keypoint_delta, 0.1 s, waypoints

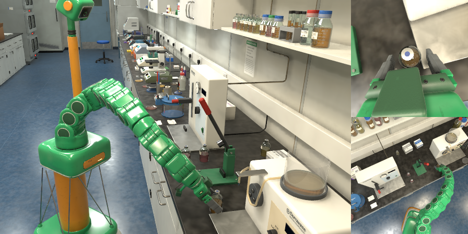R 176 768 1080, 67 74 5, 8 -1 -100, 86. Camera 810, 1 35 94, 100 -2 0

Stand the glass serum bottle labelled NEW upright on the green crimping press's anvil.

R508502502502499500501498500
